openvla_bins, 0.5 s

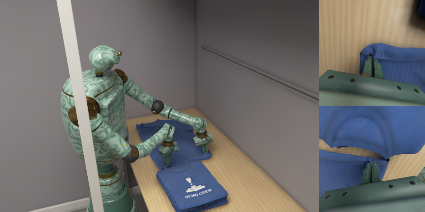R 54 333 1746, 4 91 41, -69 32 -65, 3. L 298 299 1876, 25 92 31, -96 27 -4, 4. Base. Camera 1072, -4 -91 -41

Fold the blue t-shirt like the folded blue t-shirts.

107 112 119 128 128 128 1 132 114 116 120 93 113 15 128 128 128
